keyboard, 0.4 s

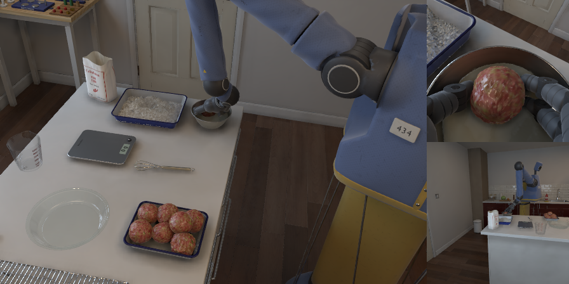R 37 944 1388, -26 72 65, 93 0 36, 56, tips 0 -40 176, 15 39 178, -15 38 178. Base. Camera 1890, 4 62 78, 100 -6 0

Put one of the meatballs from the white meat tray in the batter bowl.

> r7 s2 k15 l6 x15 thumb 0 1 -1
